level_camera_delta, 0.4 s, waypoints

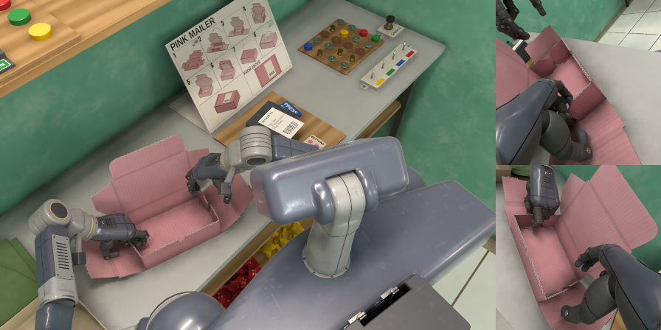R -95 971 699, 2 100 -1, -92 2 39, 68, tips 15 6 124, 24 88 125, 6 88 125, -10 40 66, -22 39 59. L -305 1087 608, 8 100 -1, -90 7 -42, 26, tips 16 -19 107, 16 -75 108, 6 -44 74, -10 -41 66, -22 -39 60. Base. Camera 1117, 0 78 63, 100 1 0

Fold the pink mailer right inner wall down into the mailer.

R523493530503472517482t500508500i500491500m501491500r500500500l500500500 L498508501497500500499t500501500i500500500m501500502r500500501l500500499 B500500500
